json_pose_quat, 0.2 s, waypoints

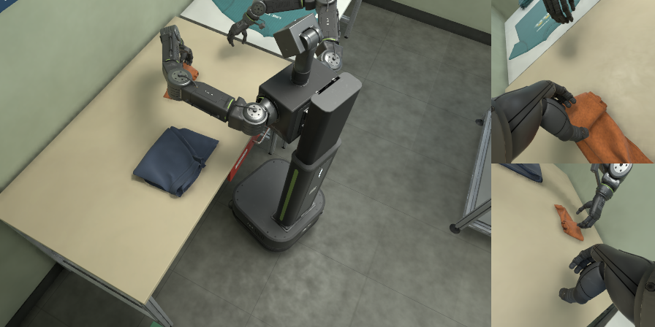R 536 -152 916, 0 0 -100, 44 90 0, 38, tips 13 14 104, 18 65 105, 3 64 105, -10 65 102, -24 67 92. L 602 117 892, -16 25 -95, -29 91 29, 48, tips 13 -9 105, 17 -70 106, 3 -70 105, -10 -71 102, -23 -70 93. Base. Camera -481 847 2158, 35 -39 -86, -69 -72 5
{"right": {"position": [0.536, -0.152, 0.916], "rotation": [0.003, -0.226, -0.974, -0.002], "gripper": 0.038, "thumb": [0.013, 0.014, 0.104], "index": [0.018, 0.065, 0.105], "middle": [0.003, 0.064, 0.105], "ring": [-0.010, 0.065, 0.102], "little": [-0.024, 0.067, 0.092]}, "left": {"position": [0.602, 0.117, 0.892], "rotation": [0.061, 0.155, -0.976, -0.140], "gripper": 0.048, "thumb": [0.013, -0.009, 0.105], "index": [0.017, -0.070, 0.106], "middle": [0.003, -0.070, 0.105], "ring": [-0.010, -0.071, 0.102], "little": [-0.023, -0.070, 0.093]}, "base": [0.000, 0.000, 0.000]}

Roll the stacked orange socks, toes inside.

{"right": {"position": [0.535, -0.153, 0.915], "thumb": [0.012, 0.014, 0.104], "little": [-0.023, 0.067, 0.092]}, "left": {"position": [0.612, 0.085, 0.886], "rotation": [0.065, 0.145, -0.968, -0.194], "little": [-0.023, -0.072, 0.092]}}
